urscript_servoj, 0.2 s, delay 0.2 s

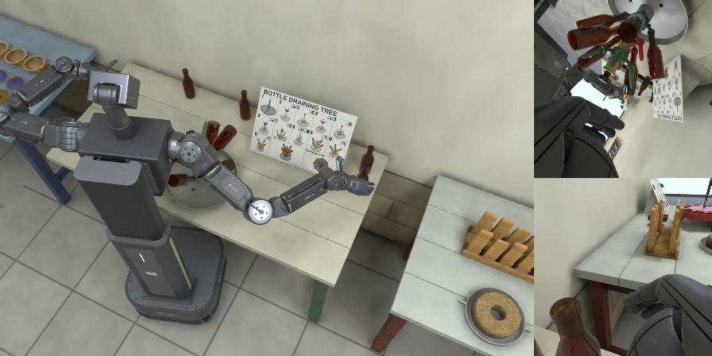R joints -36 44 60 77 33 -43 80, 217 -809 144, 62 -19 -76, -30 -95 0, 81, tips 12 -10 103, 18 89 104, 3 90 105, -10 90 102, -23 88 86. L joints 44 80 -41 120 -24 52 -3, 432 166 410, 62 -78 6, 70 60 39, 80, tips 13 7 104, 18 -86 105, 3 -86 105, -10 -86 102, -23 -85 87. Torso joints 708. Base. Camera -825 -603 1727, 54 9 -84, 14 -99 -1
servoj([-0.6357, 0.7625, 1.0449, 1.3366, 0.5768, -0.7511, 1.3878]) # right
rq_move(0) # right
set_thumb([0.012, -0.010, 0.103]) # right
set_index([0.018, 0.089, 0.104]) # right
set_middle([0.003, 0.090, 0.105]) # right
set_ring([-0.010, 0.090, 0.102]) # right
set_little([-0.023, 0.088, 0.086]) # right
servoj([0.7751, 1.3942, -0.7090, 2.0999, -0.4122, 0.9001, -0.0461]) # left
rq_move(2) # left
set_thumb([0.013, 0.007, 0.104]) # left
set_index([0.018, -0.086, 0.105]) # left
set_middle([0.003, -0.086, 0.105]) # left
set_ring([-0.010, -0.086, 0.102]) # left
set_little([-0.023, -0.085, 0.087]) # left
set_torso([0.708])
set_base([0.000, 0.000, 0.0000])

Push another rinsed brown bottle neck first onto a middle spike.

servoj([-0.5705, 0.7814, 0.9817, 1.2659, 0.5388, -0.7145, 1.4019]) # right
rq_move(26) # right
set_thumb([0.012, 0.000, 0.105]) # right
set_index([0.018, 0.081, 0.105]) # right
set_middle([0.003, 0.081, 0.105]) # right
set_ring([-0.010, 0.082, 0.102]) # right
set_little([-0.023, 0.082, 0.089]) # right
servoj([0.7765, 1.3922, -0.7096, 2.0992, -0.4145, 0.9001, -0.0438]) # left
set_index([0.018, -0.086, 0.106]) # left
set_ring([-0.010, -0.087, 0.102]) # left
set_little([-0.024, -0.085, 0.088]) # left
